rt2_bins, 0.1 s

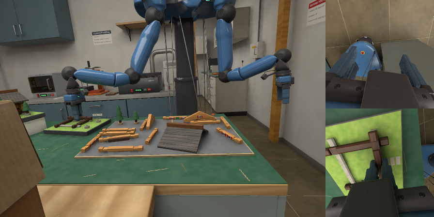R 247 -677 48, 0 0 -100, -92 39 0, 13. L 352 405 57, 7 5 -100, 88 -47 4, 94. Base. Camera 1175 -316 271, -97 9 -23, 11 99 -7

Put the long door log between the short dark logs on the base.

0 128 128 127 128 128 128 255 128 128 128 128 128 128 0 128 128 128
